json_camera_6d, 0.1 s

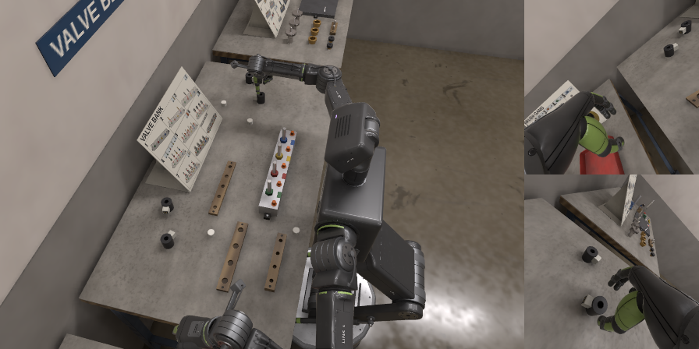R -8 -403 1722, 1 60 80, 26 -77 58, 59, tips 15 10 124, 24 84 125, 6 84 125, -10 40 66, -22 39 60. L -157 406 942, 0 61 79, 97 18 -14, 44, tips 15 -17 124, 24 -77 125, 6 -76 125, -10 -40 66, -22 -39 60. Base. Camera 1212, -1 -61 -80
{"right": {"position": [-0.008, -0.403, 1.722], "rotation": [-0.966, -0.198, 0.165, 0.258, -0.773, 0.579], "gripper": 0.059, "thumb": [0.015, 0.010, 0.124], "index": [0.024, 0.084, 0.125], "middle": [0.006, 0.084, 0.125], "ring": [-0.010, 0.040, 0.066], "little": [-0.022, 0.039, 0.060]}, "left": {"position": [-0.157, 0.406, 0.942], "rotation": [0.231, -0.770, 0.595, 0.973, 0.182, -0.143], "gripper": 0.044, "thumb": [0.015, -0.017, 0.124], "index": [0.024, -0.077, 0.125], "middle": [0.006, -0.076, 0.125], "ring": [-0.010, -0.040, 0.066], "little": [-0.022, -0.039, 0.060]}, "base": [0.000, 0.000, 0.000]}

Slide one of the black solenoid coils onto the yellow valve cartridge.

{"right": {"position": [-0.007, -0.404, 1.724], "rotation": [-0.966, -0.199, 0.165, 0.258, -0.772, 0.581], "gripper": 0.060, "thumb": [0.015, 0.009, 0.124], "index": [0.024, 0.084, 0.125], "middle": [0.006, 0.084, 0.125], "ring": [-0.010, 0.040, 0.067], "little": [-0.022, 0.039, 0.060]}, "left": {"position": [-0.156, 0.404, 0.943], "rotation": [0.231, -0.768, 0.597, 0.973, 0.183, -0.142], "gripper": 0.044, "thumb": [0.015, -0.017, 0.125], "index": [0.024, -0.077, 0.125], "middle": [0.006, -0.077, 0.125], "ring": [-0.010, -0.040, 0.065], "little": [-0.021, -0.039, 0.060]}, "base": [0.001, 0.003, 0.000]}
